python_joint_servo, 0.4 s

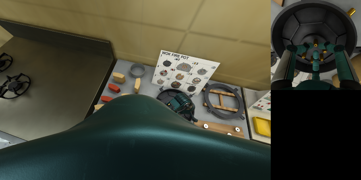R joints 57 2 116 -24 -85 -146, 238 -321 87, 1 -1 -100, 10 99 -1, 18, tips 0 -17 151, 15 9 150, -15 8 150. Torso joints 730. Base. Camera 90 -1 802, 41 -1 -91, -2 -100 0
arm.servo_j([0.990, 0.043, 2.016, -0.418, -1.477, -2.544])
arm.gripper.move(0.018)
arm.move_thumb(0.000, -0.017, 0.151)
arm.move_index(0.015, 0.009, 0.150)
arm.move_middle(-0.015, 0.008, 0.150)
torso.move(0.730)
base.move(0.000, 0.000, 0.000)

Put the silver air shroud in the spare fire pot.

arm.servo_j([0.827, 0.107, 2.152, -0.436, -1.676, -2.611])
arm.gripper.move(0.049)
arm.move_thumb(0.000, -0.035, 0.153)
arm.move_index(0.030, 0.017, 0.152)
arm.move_middle(-0.030, 0.017, 0.153)
